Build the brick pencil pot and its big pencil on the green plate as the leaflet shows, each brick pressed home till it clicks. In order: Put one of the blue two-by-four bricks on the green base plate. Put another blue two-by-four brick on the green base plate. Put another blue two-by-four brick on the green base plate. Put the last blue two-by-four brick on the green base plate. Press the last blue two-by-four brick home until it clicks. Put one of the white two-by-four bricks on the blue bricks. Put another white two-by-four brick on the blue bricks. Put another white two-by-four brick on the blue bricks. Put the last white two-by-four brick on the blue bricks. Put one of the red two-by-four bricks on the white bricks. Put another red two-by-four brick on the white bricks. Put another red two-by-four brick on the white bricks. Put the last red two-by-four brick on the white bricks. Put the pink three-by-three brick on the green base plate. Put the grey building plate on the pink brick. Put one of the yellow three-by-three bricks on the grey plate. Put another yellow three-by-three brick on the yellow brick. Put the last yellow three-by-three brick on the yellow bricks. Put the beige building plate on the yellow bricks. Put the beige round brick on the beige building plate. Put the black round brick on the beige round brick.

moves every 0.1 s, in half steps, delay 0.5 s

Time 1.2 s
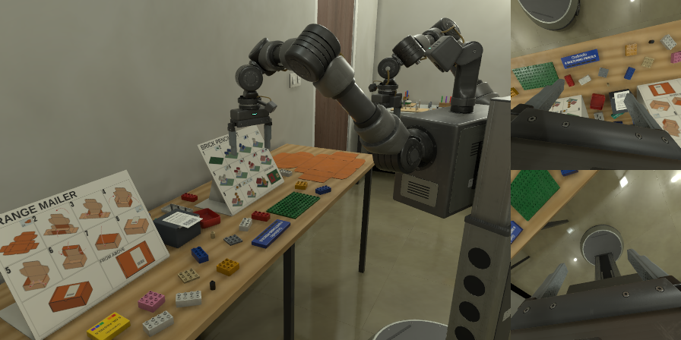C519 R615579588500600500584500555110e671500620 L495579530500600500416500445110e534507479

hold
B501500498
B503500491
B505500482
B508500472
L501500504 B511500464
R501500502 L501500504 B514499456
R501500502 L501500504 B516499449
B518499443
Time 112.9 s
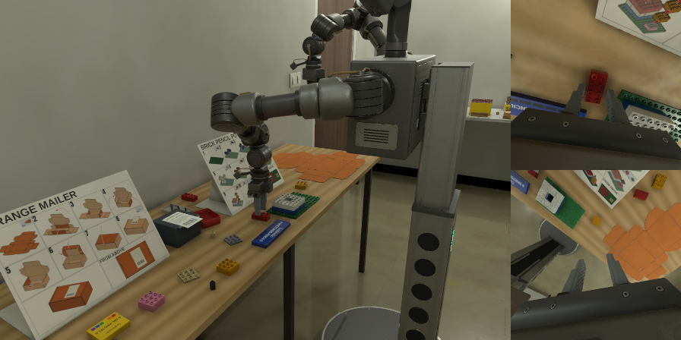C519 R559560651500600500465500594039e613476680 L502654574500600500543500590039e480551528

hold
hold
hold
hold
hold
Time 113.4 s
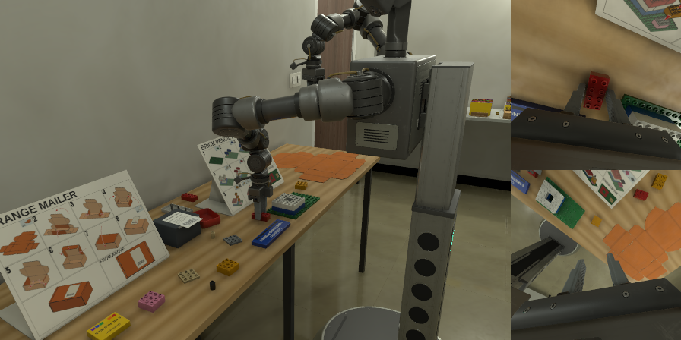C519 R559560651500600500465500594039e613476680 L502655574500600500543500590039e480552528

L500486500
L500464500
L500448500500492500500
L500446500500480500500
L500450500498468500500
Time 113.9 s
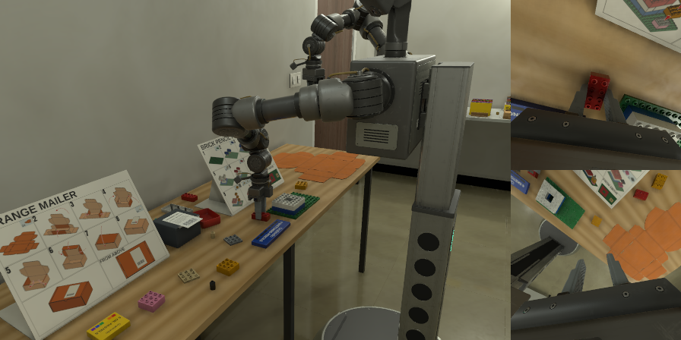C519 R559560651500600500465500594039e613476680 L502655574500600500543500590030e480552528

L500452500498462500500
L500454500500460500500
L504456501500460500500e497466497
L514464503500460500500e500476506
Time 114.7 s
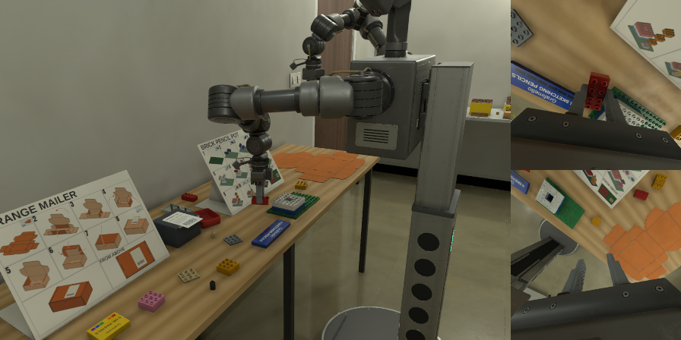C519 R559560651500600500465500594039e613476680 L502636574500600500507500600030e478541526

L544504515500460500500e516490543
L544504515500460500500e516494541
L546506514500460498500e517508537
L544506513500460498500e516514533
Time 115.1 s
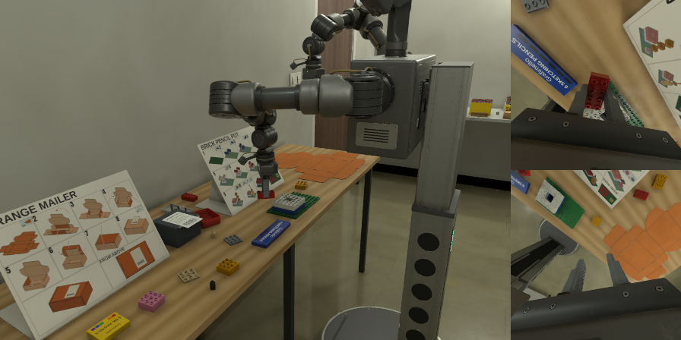C519 R559560651500600500465500594039e613476681 L510634576500600500479500598030e479540530

L542510513500460500500
L542508515500460500500
L544510513500460500500e519502538
L542512513500462500500e524496543
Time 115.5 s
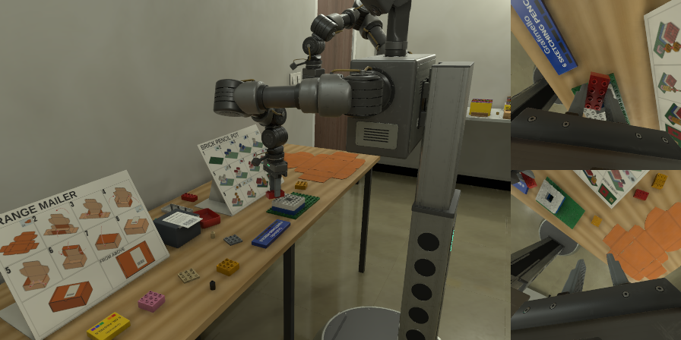C519 R559560651500600500465500594039e613476681 L519635579500600500453500588030e482540538

L540514512500464500500e523502539
L531512510500468500500
L521512507500474498500
L512510503500484498500
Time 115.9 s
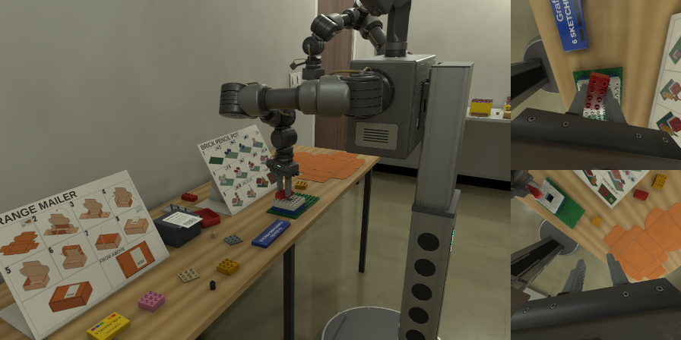C519 R559560651500600500465500594039e613476680 L527638582500600500430500571030e486542545

L506508501500492500500
hold
hold
hold
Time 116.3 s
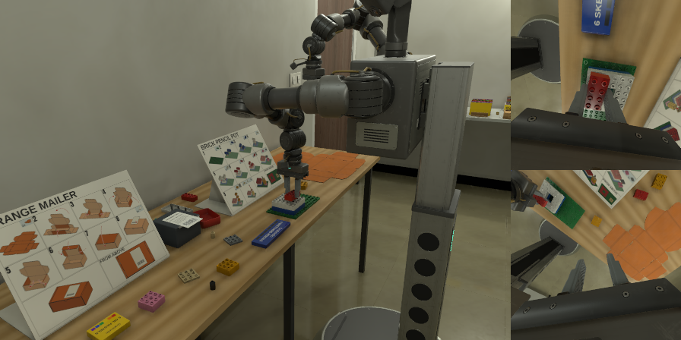C519 R559560651500600500465500594039e613476680 L533640584500600500418500557030e490544551

hold
hold
L499502496
L499504496
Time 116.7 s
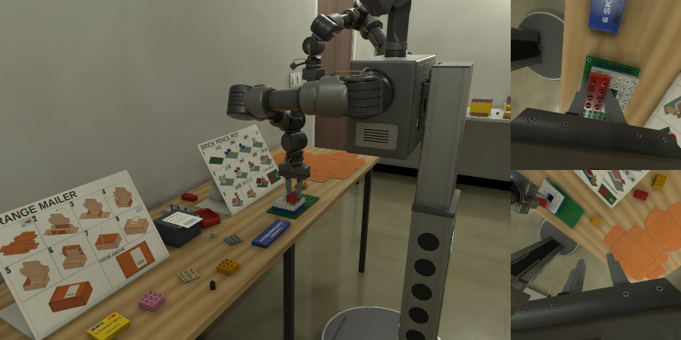C519 R559560651500600500465500594039e613476680 L534641584500600500416500554030e490545551

L501506496
L500508498
L500510500
L500510500
L500508500
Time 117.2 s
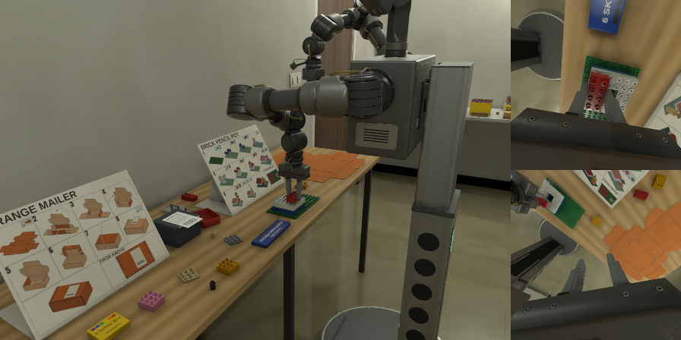C519 R559560651500600500465500594039e613476680 L533641584500600500416500554030e490545551

L500508500
L500516500
L500524498
L500528498
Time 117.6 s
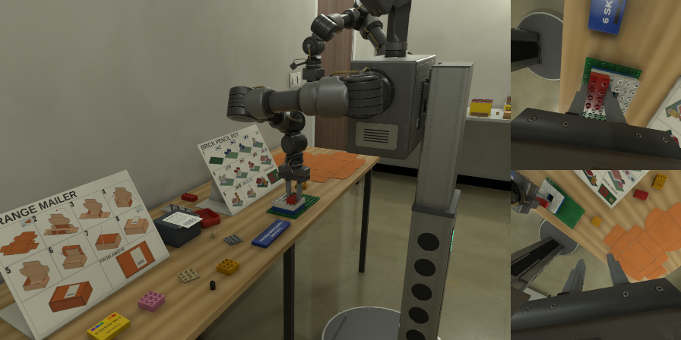C519 R559560651500600500465500594039e613476680 L533643584500600500416500554030e490547551

L500528498
hold
L500526498
L500516498
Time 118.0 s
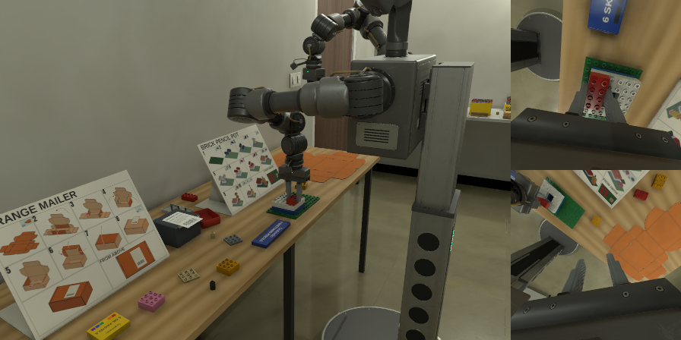C519 R560560651500600500465500594039e613476681 L534644584500600500416500554030e490548551

L500504498
L500502498
hold
hold
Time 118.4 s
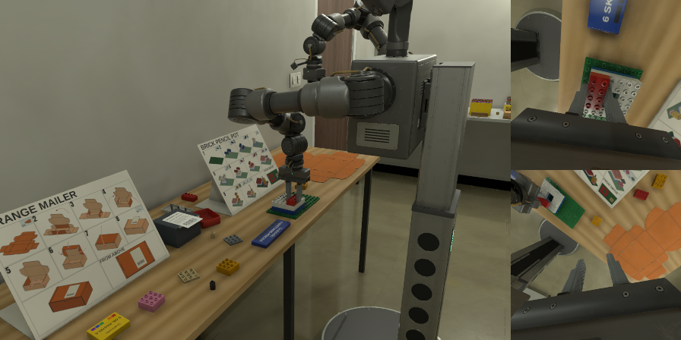C519 R560560651500600500465500594039e613476681 L534644584499600500416499554030e490548551

hold
hold
L500502500500500500510
L500502500500500500509
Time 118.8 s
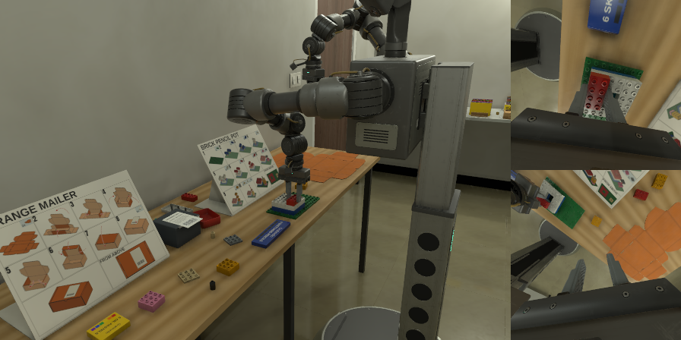C519 R559560651500600500465500594039e613476680 L533644584500600500416500554030e490548551

hold
hold
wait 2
L500486500
L500462500
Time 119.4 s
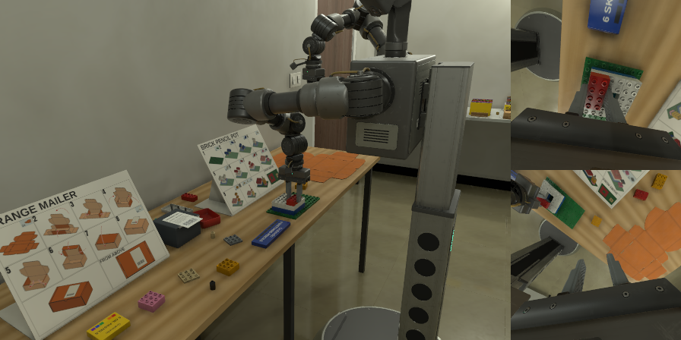C519 R559560651500600500465500594039e613476680 L534644584500600500416500554038e490548551

L500434500e494446500
L500414500e497412505
L500414500e502396507
L502428499e505414503
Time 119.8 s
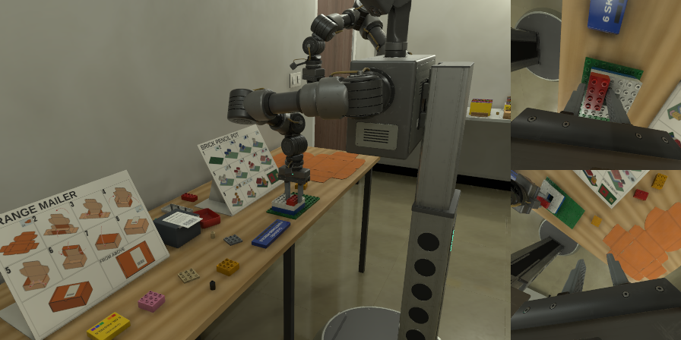C519 R559560651500600500465500594039e613476680 L534644584500600500416500554039e490548551

L502454499
L500478500
hold
hold
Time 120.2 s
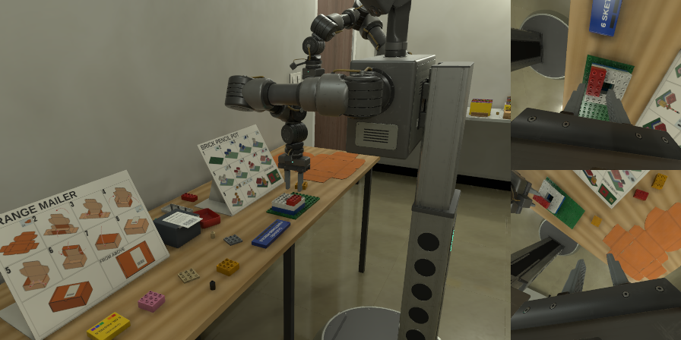C519 R559560651500600500465500594039e613476681 L533628584500600501416499554039e490532552

hold
hold
B500500506
L500500500 B500500516
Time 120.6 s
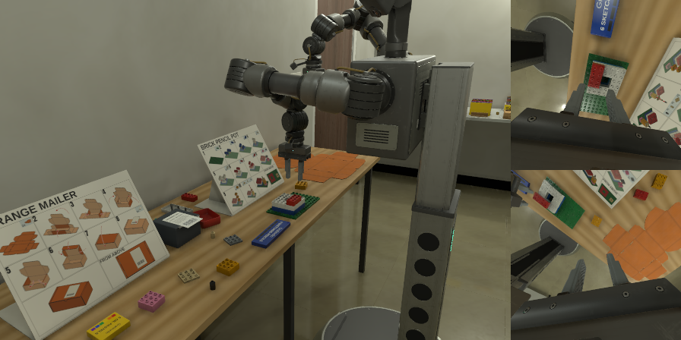C519 R559560651500600500465500594039e613476680 L534622583500600500416500554039e490526551

B500500528
R497500497 B500500539
R497500495 B500500549
L499500498 B500500559
R499500498 B500500566
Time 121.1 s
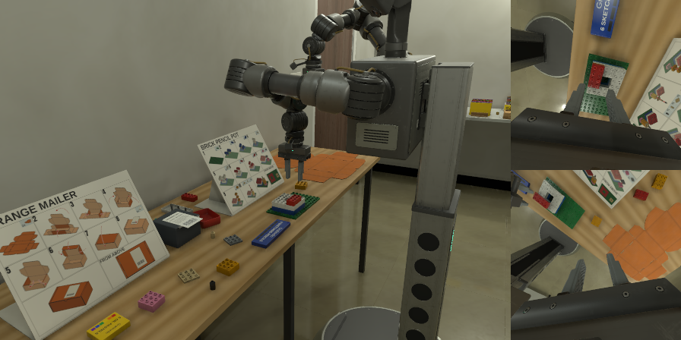C519 R558560651500600500464500593039e610476680 L533622583500600500415500553039e490526549

B500500571
L500500498 B500500575
R500498498 B500500578
R500498498 B500500578
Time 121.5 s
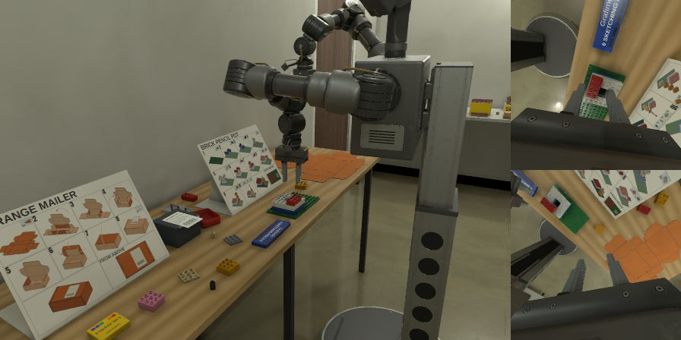C519 R543560640500600500451500587039e591476678 L528622570500600500408500540039e491526531

B500500577
B500500576
B500500572
B500500566
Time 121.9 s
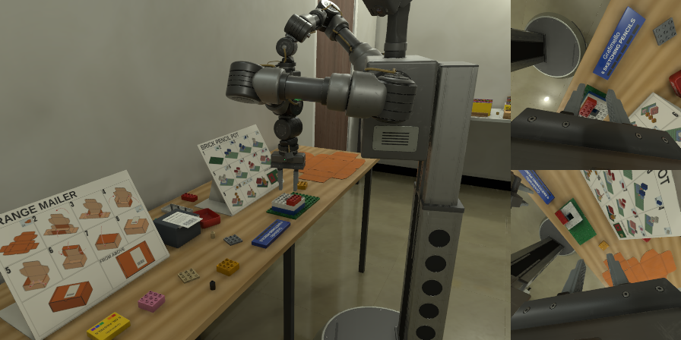C519 R526560624500600500435500576039e562476669 L525622552500600500402500521039e497526503

B500500558
B500500548
B500500539
R501500504 B500500528
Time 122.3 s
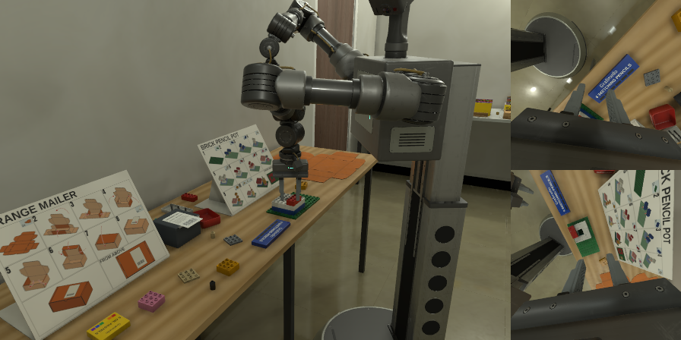C519 R509560598500600500418500557039e536476653 L527622528500600500400500496039e510526477

B500500517
R501500504 L500500502
hold
hold
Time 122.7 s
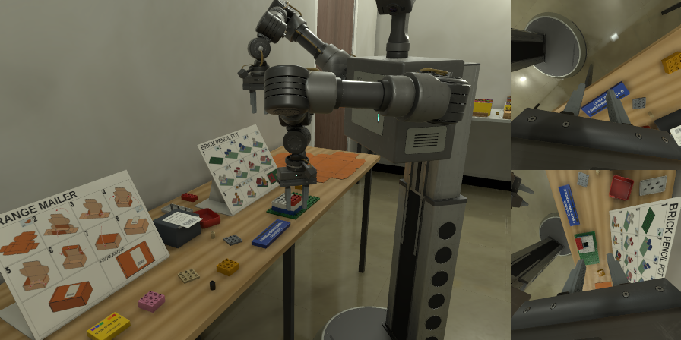C519 R503560582500600500410500545039e520476639 L530622515500600500402500482039e521526461

hold
hold
R488494515500502500500
R473488534500504500500
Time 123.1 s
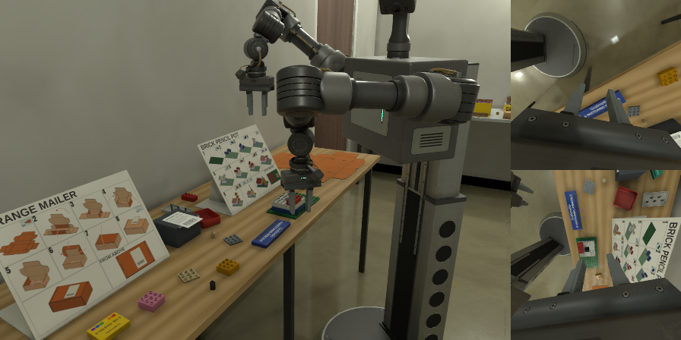C519 R501560577500600500409500541039e518476637 L531622512500600500403500477039e524526458

R452496558500508500500
R439512577500510500500
R432524588500510500500e504530549
R432530590500510500500e503530544
